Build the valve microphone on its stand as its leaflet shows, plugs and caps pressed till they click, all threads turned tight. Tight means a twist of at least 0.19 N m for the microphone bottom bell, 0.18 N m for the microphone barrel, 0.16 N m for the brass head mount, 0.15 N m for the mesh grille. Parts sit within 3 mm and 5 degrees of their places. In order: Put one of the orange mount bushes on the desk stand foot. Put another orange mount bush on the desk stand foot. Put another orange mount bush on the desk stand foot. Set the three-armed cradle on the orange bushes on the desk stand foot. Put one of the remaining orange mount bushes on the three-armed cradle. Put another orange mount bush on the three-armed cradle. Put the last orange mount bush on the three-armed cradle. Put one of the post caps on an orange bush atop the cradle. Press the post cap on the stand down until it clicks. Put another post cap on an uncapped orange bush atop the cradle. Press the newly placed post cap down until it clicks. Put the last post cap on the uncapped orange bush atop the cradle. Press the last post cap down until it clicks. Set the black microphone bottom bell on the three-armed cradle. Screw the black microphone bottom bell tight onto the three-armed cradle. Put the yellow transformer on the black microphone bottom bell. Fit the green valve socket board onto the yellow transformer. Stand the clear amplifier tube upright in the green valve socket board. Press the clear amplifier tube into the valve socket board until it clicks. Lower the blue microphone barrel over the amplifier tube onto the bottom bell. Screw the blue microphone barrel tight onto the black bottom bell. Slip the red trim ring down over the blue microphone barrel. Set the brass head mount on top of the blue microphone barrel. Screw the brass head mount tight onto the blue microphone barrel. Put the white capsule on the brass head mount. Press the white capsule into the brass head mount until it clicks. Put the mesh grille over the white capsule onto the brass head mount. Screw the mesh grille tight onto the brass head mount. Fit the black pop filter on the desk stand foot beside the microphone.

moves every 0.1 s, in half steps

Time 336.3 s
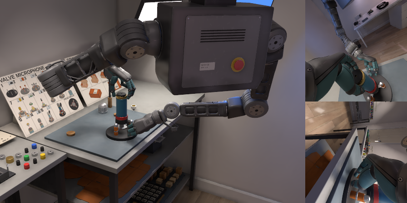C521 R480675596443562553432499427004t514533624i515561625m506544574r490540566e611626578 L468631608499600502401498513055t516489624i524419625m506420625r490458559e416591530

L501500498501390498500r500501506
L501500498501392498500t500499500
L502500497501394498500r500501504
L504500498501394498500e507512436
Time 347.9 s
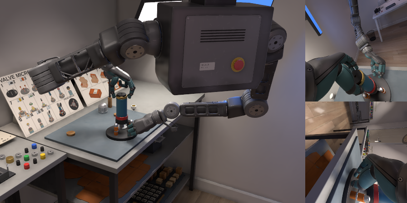C521 R480675596442562553432499427005t514533624i515561625m506544574r490540566e611625579 L468631608498600500403498474054t515488624i524419625m506420625r490459562e411585522

L503500500503396500500r500501504
L504500498503400500500e496492443
L506500499503400500500e519538450
Rt506500500 L504502498501398498500e534564463
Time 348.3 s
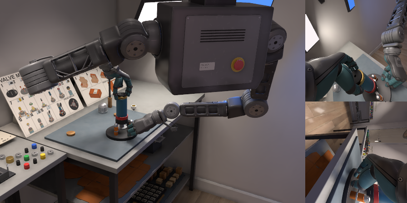C521 R480675596442562553432499427005t514533624i515561625m506544574r490540566e611625579 L468631608498600500444499417054t515488624i524419625m506420625r490460566e410584510

Ri501501500 L501500498501394498500
L500500500502392501500
L502500501502392501500
L502500501502392501500
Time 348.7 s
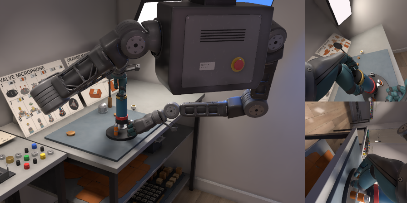C521 R480675596442562553432499427005t514533624i515561625m506544574r490540566e610625579 L468631608499600500515501401054t515488624i524419625m506420625r490460566e420599509

L500500500502390501500
Rt506500501 L501500498500392503500
L504502498499420502500
hold
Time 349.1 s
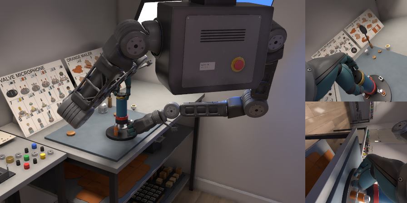C521 R481675596443562553432499427004t514534624i515562625m506544574r490540566e610625579 L468630608499600502575502434054t515488624i524419625m506420625r490460566e437616521

L501502496497490500500
hold
Rt506498500
Ri501499500
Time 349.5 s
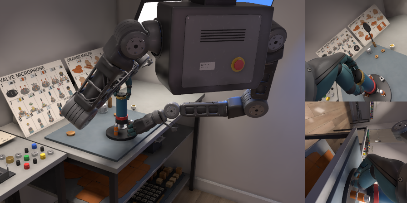C521 R480675596443562553431499427004t514533624i515562625m506544574r490540566e610625578 L468631608499600501578501438054t515488624i524419625m506420625r490460566e438616522

hold
hold
Rt506499501 L500500500
hold
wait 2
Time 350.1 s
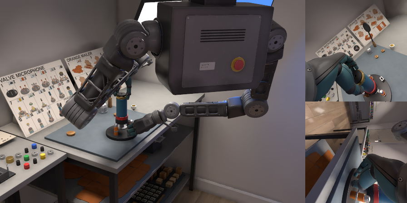C521 R480675596443562553431499427004t514533624i515561625m506544574r490540566e610625578 L468630608499600501578501437054t515488624i524419625m506420625r490460566e438616522

L501502498
Ri501499501
Lt500495500i500505500m500505500
hold
Lt500495500i500505500m500505500
Lt500496500i500505500m500504500
